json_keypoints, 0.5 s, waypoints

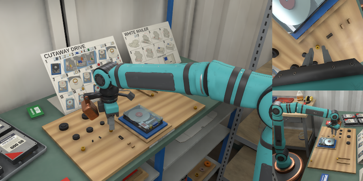R 675 15 55, 0 0 -100, -80 60 0, 28. Base. Camera 170 556 647, 50 -71 -51, -81 -58 1
{"arm": {"points": [675.1, 14.7, 174.6, 693.9, 0.2, 54.5, 655.3, 29.3, 54.7]}, "base": [0.0, 0.0, 0.000]}

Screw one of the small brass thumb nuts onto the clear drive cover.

{"arm": {"points": [675.1, 14.4, 162.5, 693.0, 0.8, 42.5, 657.0, 28.5, 42.5]}, "base": [0.5, -1.1, 0.000]}
